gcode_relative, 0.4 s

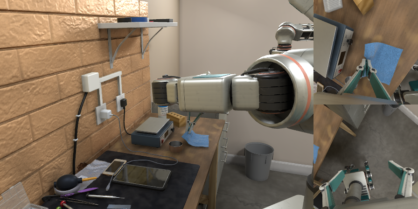R 486 -232 252, 0 0 -100, 0 -100 0, 144. L 615 227 56, 19 24 -95, -55 -78 -30, 2. Camera -417 860 560, 87 -39 -29, -42 -91 -3

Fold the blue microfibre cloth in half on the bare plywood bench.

T1 G91 G1 X0.0 Y0.0 Z0.0 A0.0 B0.0 C0.0 S143.9
T2 G91 G1 X-25.7 Y-34.2 Z3.0 A13.5 B-10.0 C-1.1 S0.0
